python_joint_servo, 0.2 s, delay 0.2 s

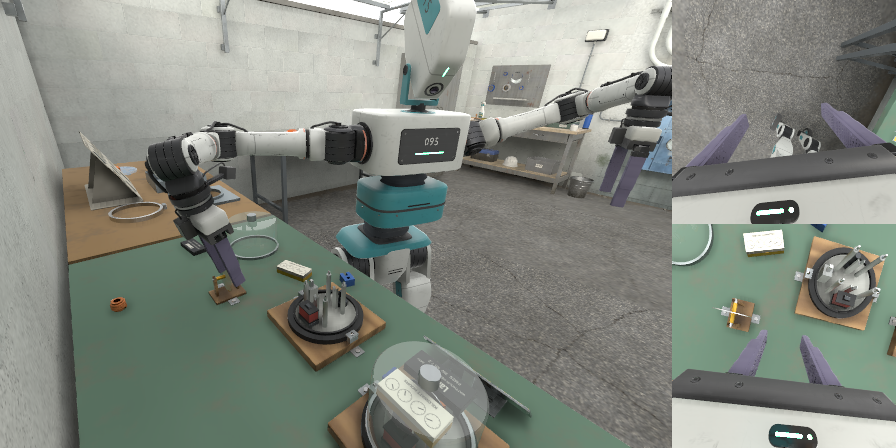R joints 89 105 -84 91 104 -103 57, 249 -572 992, -9 26 -96, 93 36 1, 58. L joints 130 58 -110 93 111 -102 71, 445 347 1134, 0 0 -100, 60 -80 0, 128. Torso joints 387. Base. Camera 847 -602 1363, -83 38 -41, 40 92 3
right.servo_j([1.546, 1.839, -1.464, 1.591, 1.816, -1.800, 0.990])
right.gripper.move(0.058)
left.servo_j([2.261, 1.015, -1.927, 1.631, 1.938, -1.788, 1.231])
left.gripper.move(0.128)
torso.move(0.387)
base.move(0.000, 0.000, 0.000)

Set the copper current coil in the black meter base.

right.servo_j([1.496, 1.931, -1.514, 1.415, 1.710, -1.694, 0.634])
